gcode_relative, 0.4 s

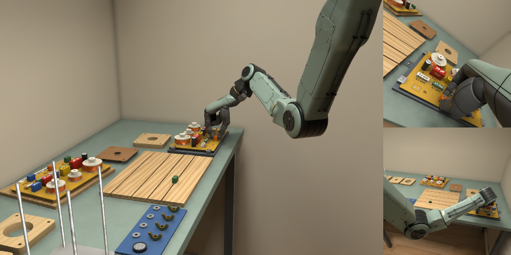R 527 -357 47, 3 0 -100, 100 3 3, 0, tips 20 43 149, 21 70 150, 8 54 76, -13 52 67. Camera 57 906 503, 39 -87 -30, -91 -41 -1

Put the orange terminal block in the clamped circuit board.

G91 G1 X0.4 Y-0.2 Z-3.0
